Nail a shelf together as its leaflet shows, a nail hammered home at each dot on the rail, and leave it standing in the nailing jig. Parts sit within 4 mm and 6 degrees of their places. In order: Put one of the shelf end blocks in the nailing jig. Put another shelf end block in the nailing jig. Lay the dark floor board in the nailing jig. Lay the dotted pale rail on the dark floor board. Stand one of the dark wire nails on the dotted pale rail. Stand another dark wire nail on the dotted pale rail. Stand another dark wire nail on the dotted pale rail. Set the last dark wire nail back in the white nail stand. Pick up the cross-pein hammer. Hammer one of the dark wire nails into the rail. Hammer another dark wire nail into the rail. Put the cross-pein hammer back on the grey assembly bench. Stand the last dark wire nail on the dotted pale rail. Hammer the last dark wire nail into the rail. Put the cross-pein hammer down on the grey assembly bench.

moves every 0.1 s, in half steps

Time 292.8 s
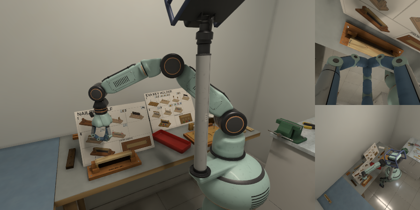C521 R434616438500600500593500536000t500494633i506504633m493503634e514524439

B500474500
B500478500
B500482500
B500487500
B500493500
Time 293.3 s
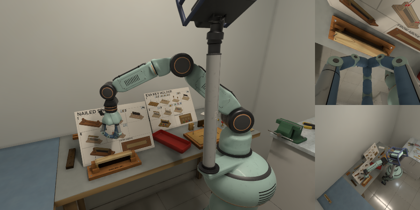C521 R443616443500600500593500536000t500494633i506504633m493503634e525524444

hold
hold
hold
hold
hold
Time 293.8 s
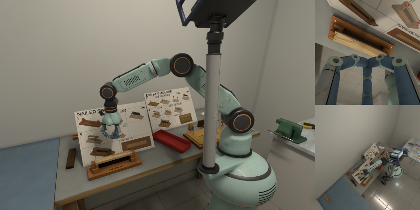C521 R443616443500600500593500536000t500494633i506504633m493503634e525524444

hold
hold
R528492516494494500500
R560484532486486498500
R588476550479480498500
